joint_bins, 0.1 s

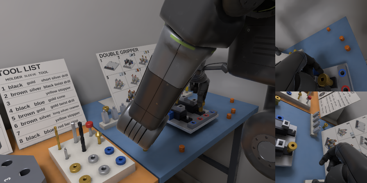R joints 50 27 -41 74 75 -78 -49, 535 -137 152, 0 0 -100, 25 97 0, 21, tips 15 22 124, 15 73 125, 6 44 74, -10 40 66, -22 39 60. L joints 28 11 -58 108 26 -75 7, 343 -89 96, 2 0 -100, -53 85 -1, 17, tips 17 -25 125, 16 -71 126, 7 -44 70, -10 -42 62, -22 -41 56. Torso joints 396. Base. Camera -187 456 425, 84 -42 -36, -46 -88 -4

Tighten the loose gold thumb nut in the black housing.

128 128 128 128 128 128 128 56 128 128 128 128 128 128 128 128 128 128 128 128 128 128 128 128 128 128 128 128 128 128 0 128 121 126 129 136 126 128 128 128 128 128 128 128 128 128 128 128 128 128
